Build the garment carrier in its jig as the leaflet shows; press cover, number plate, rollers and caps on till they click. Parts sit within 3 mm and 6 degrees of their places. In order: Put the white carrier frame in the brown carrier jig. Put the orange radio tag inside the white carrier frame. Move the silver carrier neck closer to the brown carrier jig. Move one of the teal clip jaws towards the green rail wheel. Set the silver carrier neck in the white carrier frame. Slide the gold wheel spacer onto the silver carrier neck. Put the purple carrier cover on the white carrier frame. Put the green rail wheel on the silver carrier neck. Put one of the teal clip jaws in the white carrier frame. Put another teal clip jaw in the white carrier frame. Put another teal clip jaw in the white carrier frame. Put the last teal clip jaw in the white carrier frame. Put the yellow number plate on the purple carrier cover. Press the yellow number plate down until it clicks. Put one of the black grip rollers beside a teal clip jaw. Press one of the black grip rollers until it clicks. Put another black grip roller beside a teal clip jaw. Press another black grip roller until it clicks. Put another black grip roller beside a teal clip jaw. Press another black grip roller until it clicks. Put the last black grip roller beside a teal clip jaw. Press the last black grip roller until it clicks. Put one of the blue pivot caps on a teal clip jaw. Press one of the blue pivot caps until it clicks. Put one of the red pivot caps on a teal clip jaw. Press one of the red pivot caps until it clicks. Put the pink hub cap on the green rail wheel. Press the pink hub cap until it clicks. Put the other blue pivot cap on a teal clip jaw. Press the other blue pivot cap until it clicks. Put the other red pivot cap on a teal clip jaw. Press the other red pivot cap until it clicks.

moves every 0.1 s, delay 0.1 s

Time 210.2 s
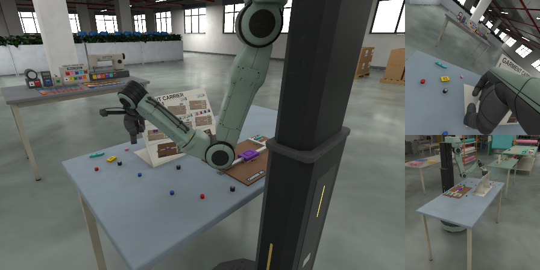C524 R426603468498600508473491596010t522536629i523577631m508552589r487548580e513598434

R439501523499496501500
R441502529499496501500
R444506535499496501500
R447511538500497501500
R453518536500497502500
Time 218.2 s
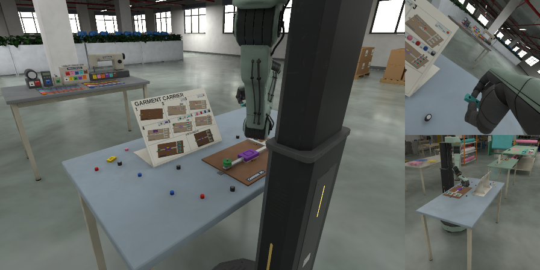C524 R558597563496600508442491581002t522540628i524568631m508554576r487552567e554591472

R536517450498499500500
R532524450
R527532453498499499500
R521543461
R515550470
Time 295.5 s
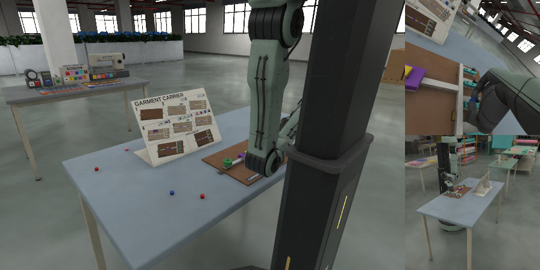C524 R592628512499600504472496596002t522540628i524569631m508554576r487551567e548601424

R499505499
R499506499
R500506500
R500505500
R500504500
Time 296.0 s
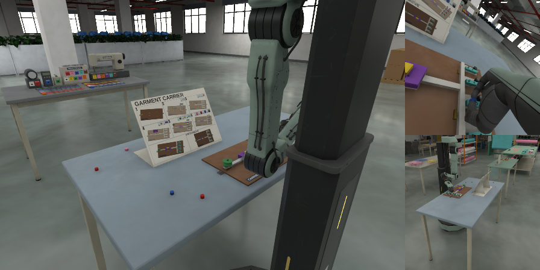C524 R591631512499600504472496596002t522540628i524569631m508554576r487551567e548601424

hold
hold
R500499500i501496498
Rt500502499i500498499
R500499500t500499500i499500500
Ri500501500
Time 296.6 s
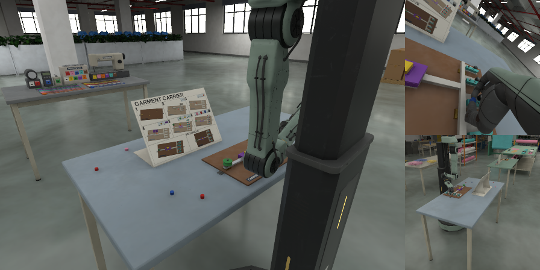C524 R591632512499600504472496596003t522540628i524570631m508554576r487551567e547601423

Rt500499500
Rt500499500i500501500
Rt500498500i500502500
R500499500t500494501i499507499m500499502r500499502
R500495500t500495500m500499507r500498506
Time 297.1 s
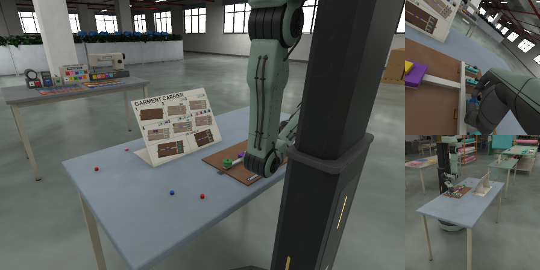C524 R591631511499600504472496596006t522537629i524572631m508554576r487551567e547601423

R500491500t500498500m500498509r500497509
R501491499m500499509r500498508
R502493497i500500501m500500507r500499506
R506496492t500501500r500500504
R508500489
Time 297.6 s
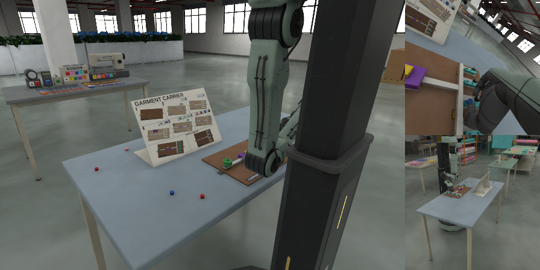C524 R592628511499600504472496596011t522535629i523578631m508552588r487548578e548601424

R505503492m500500501
R502505497
R500508500
R500511500
R500513499
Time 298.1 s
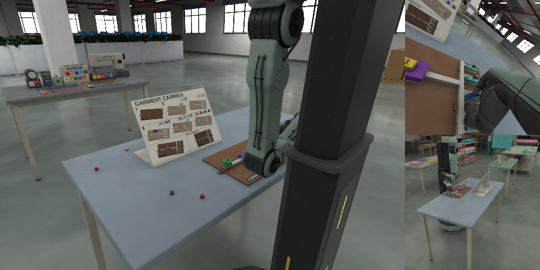C524 R594629508499600505472495596010t522535629i524577629m508552589r487548579e548601423

R500515498i499502503
R499515498
Ri498503506
hold
Ri498504508
R499510497i498504509
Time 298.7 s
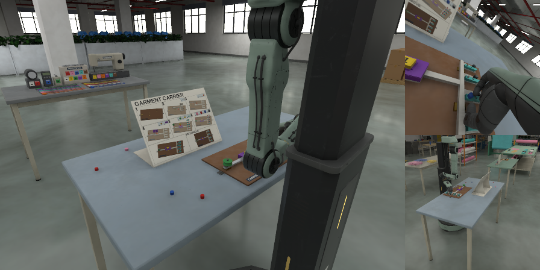C524 R594631509498600506473494596009t522535629i524576626m508552589r487548579e547601423

R499496497i498505509
R499482498i498505509
R496473502
R490468505i500499498
R472470510498499500500i501497495
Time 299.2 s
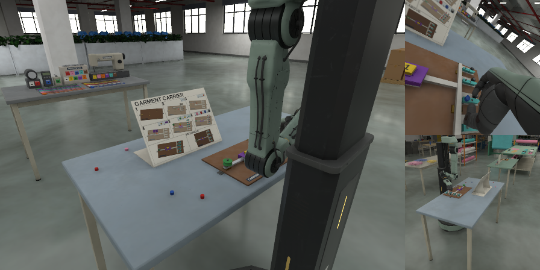C524 R594623508499600504473496596012t522535629i522581636m508552589r487548579e549601425

R455474516498498501500i501497495
R446484517498498501500
R445493516499498501500
R446498513500497501500
R447500509500497501500
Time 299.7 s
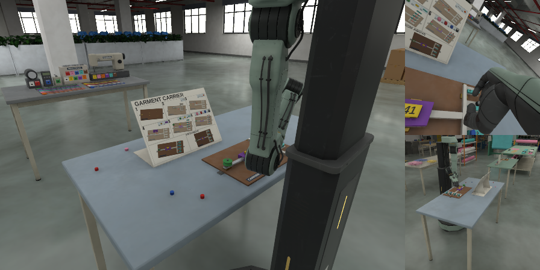C524 R570612516499600501470499595011t522535629i523578631m508552589r487548579e548601425

R446500506499497501500
R446500502499497500500
R446501498500497500500
R448501492500496501500
R450501488500495501500
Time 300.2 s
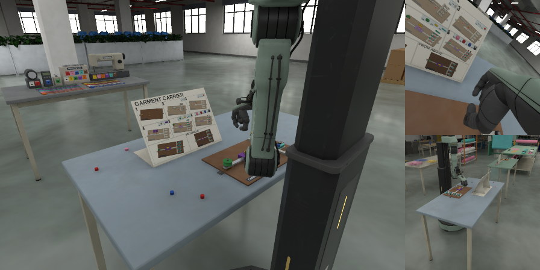C524 R541612518500600499465501594011t522535629i523578631m508552589r487548579e546601421

R451501485500495501500
R453500481500496501500
R455500478500496501500
R457501475499496501500
R459501474499496500500
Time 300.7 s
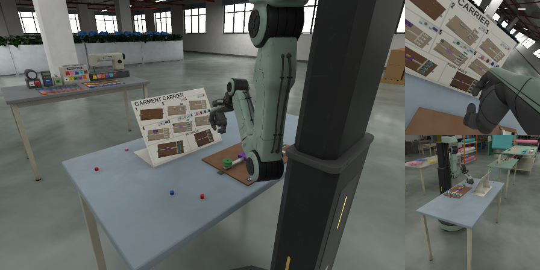C524 R514612509500600498457501590011t522535629i523578631m508552589r487548579e548601414

R461501474500496500500
R462500474500496501500
R463500473500496501500
R463500472500496500500
R464501473499497500500
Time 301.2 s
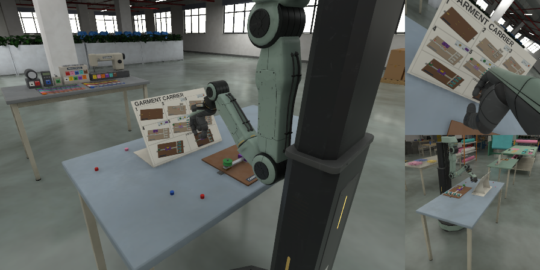C524 R492612494501600499451502587011t522535629i523578631m508552589r487548579e554600412

R464501474499497501500
R463500474500497501500
R461500474
R458500473500498500500
R453500474
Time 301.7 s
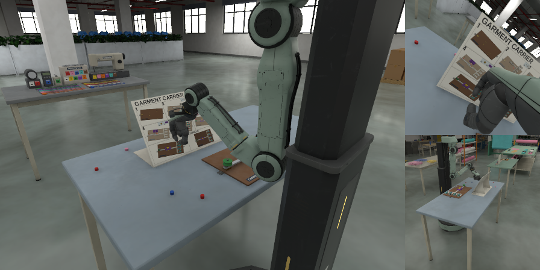C524 R472612479501600499447501585011t522535629i523578631m508552589r487548579e552601419

R448501474
R443500477500500500500
R440500481501501500500
R438500486501503501500
R437500492500504501500
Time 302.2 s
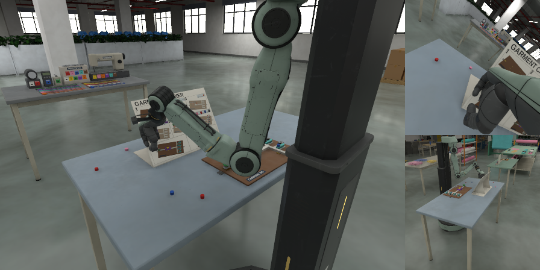C524 R442612466502600501447501585011t522535629i523578631m508552589r487548579e532600426

R436500499501505502500
R436500504501506502500
R441503508501506502500
R446507510501506502500
R453515511501505502500
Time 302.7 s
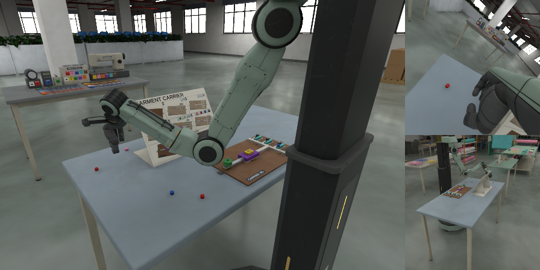C524 R407613465502600502456499590011t522535629i523578631m508552589r487548579e502590428

R462527510501504503500
R470536509501504503500
R481537507500503502500
R492534504
R499522503
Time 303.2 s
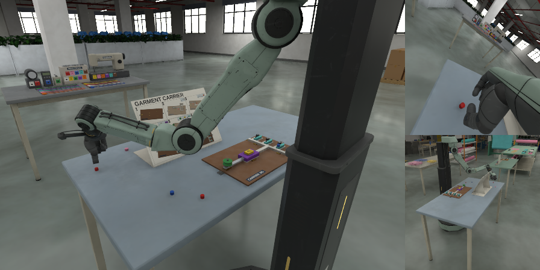C524 R387627469500600503463497593010t522535629i523578631m508552589r487548579e487582430

R502509502
hold
hold
hold
hold
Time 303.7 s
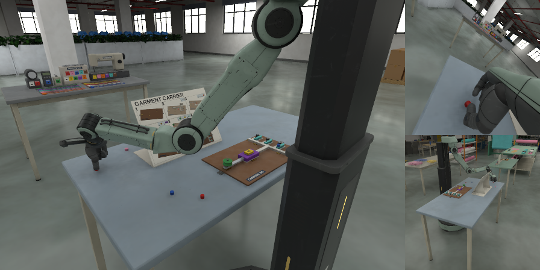C524 R387633469499600503464497593010t522535629i523578631m508552589r487548579e488582430

hold
R500500501
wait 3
R500508499
R500514498
R500514499
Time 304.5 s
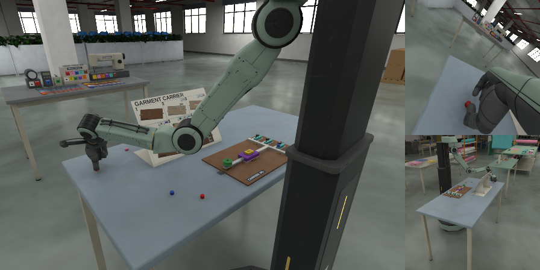C524 R386634469499600503464497593010t522535629i523578631m508552589r487548579e487582430

R500509500
R500504500
hold
hold
Rt500502500i500497500
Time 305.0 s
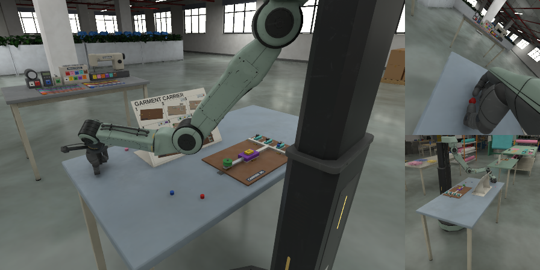C524 R386639469499600503464497593010t522535629i523578630m508552589r487548579e488582430

Rt500503500i500495500
Rt500503500
Rt500503500i500495500
Ri500495500
Rt500502500
Rt500498500i500499500
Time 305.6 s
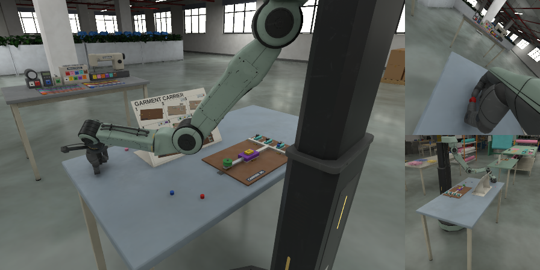C524 R386639469499600503464497593003t522539628i524571630m508552589r487548579e488582430

Rt500500499i500499499m500500499r500500499
Rt501502498i501497498m500500496r500500496
R500501500t501504498
R501493500t501505499i501496499m500500496r500500496
R501480500m500500496r500500497
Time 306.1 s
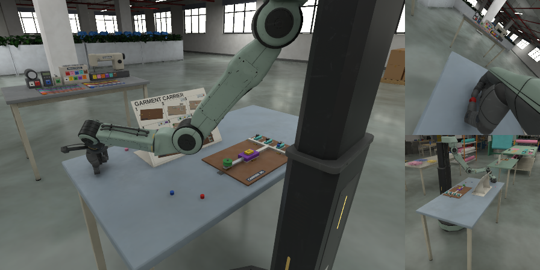C524 R386639469499600503464497593002t522539627i525570630m508552586r487548576e488582430

R507467498500499500500i500496499m500500496r500500497
R516460496500497499500t500504499i500495498m500500496r500501497
R525460494499496498500m500500496r500501497
R534470493499495497500t500505498i501495498m500500496r500501497
R542481491499493497500
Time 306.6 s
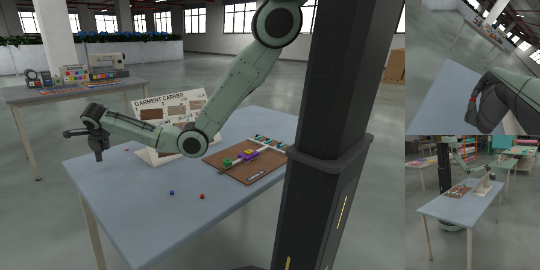C524 R393622467499600503460497592002t522540628i524569630m508552580r487549572e493585429

R549489491498493497500m500501498r500501497
R556495492497493497500
R560499494497493497500
R563500498497493498500m500501499r500501499
R564501504497494498500
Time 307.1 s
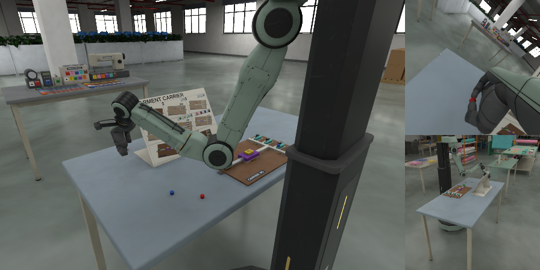C524 R421616463503600500448502585002t522540628i525569630m508553577r487550568e515596427

R565501510497497498500
R563501516498499499500
R561501522498500499500
R558501527498502499500
R551500529499503499500
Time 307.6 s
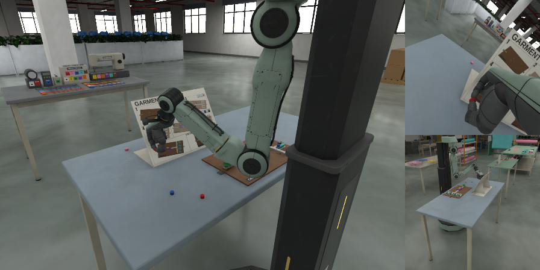C524 R455616469504600495443506582002t522540628i525569630m508554576r487551567e543601423

R547500529499504500500
R543501529499504500500
R541501530500505499500
R540500531500505499500
R539500531500506500500
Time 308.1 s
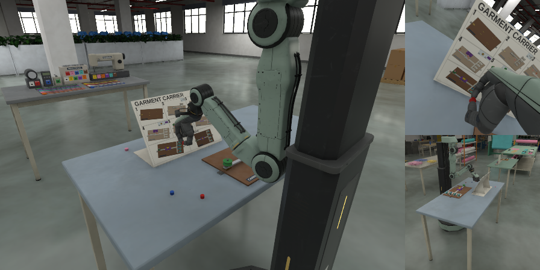C524 R481616485502600492449508586002t522540628i525569630m508554576r487551567e553600416

R539501531501506500500
R540501531501506500500
R541500531500506499500
R542500530500507499500
R544500529501507500500
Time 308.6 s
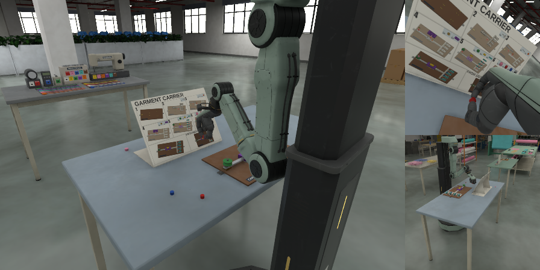C524 R503615502500600492458508590002t522540628i525569630m508554576r487551567e550601414

R546500528502506500500t502504499
R549500524501506500500
R551501521501507500500
R552500517502506500500
R553500511502504499500
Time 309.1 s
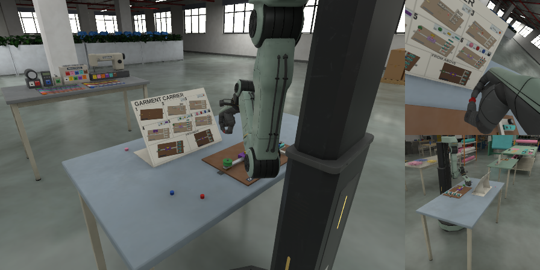C524 R529616516498600493469506595003t523540628i525569630m508554576r487551567e546601419

R553500505501504499500
R553500499502503500500
R553500495502502500500
R552501489501501499500
R551501485501500499500
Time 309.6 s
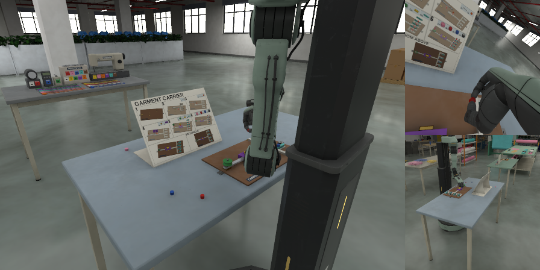C524 R559615518496600497475502597003t523540628i525569630m508554576r487551567e547601423

R550501482502500499500
R549502480502500499500
R548504478502499498500
R549511475502498498500
R548520473501498498500
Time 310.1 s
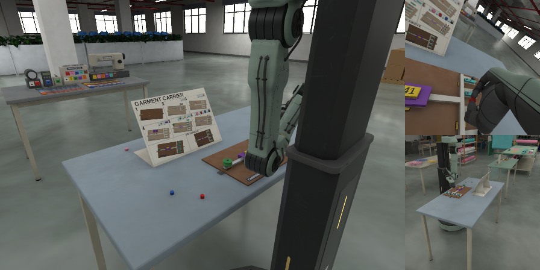C524 R587616508497600502475498597003t523540628i525569630m508554576r487551567e549601425

R535526480501499498500
R517527490
R505519497
hold
hold
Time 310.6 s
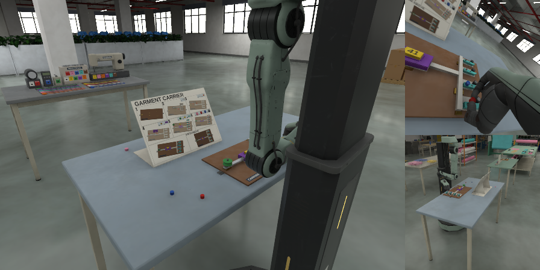C524 R602628500498600504473495596003t523540628i525569630m508554576r487551567e549601424

hold
R501503500
R501505500
R500506500
R500505499
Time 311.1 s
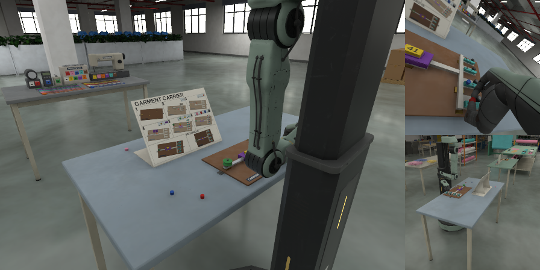C524 R602629500499600504473496596003t523540628i525569630m508554576r487551567e549601424

R500505499
R500505500
hold
hold
hold
